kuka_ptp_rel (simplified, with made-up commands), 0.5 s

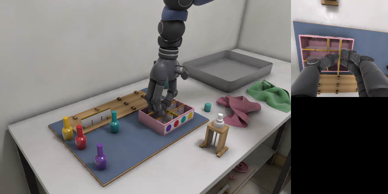R joints 107 20 -111 109 -67 12 65, 682 31 74, -4 8 -100, -40 91 9, 2, tips 0 -13 176, 15 12 177, -15 12 178. Torso joints 576. Camera 65 333 486, 82 -32 -48, -35 -93 3

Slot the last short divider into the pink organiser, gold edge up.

PTP_REL {A1 1.48, A2 -0.10, A3 0.80, A4 -0.10, A5 -0.72, A6 1.88, A7 -1.03}
GRIP(10.7)
SET_thumb({thumb_x 0.0, thumb_y -3.7, thumb_z 0.1})
SET_index({index_x 0.0, index_y 1.7, index_z 0.1})
SET_middle({middle_x 0.0, middle_y 2.9, middle_z 0.1})
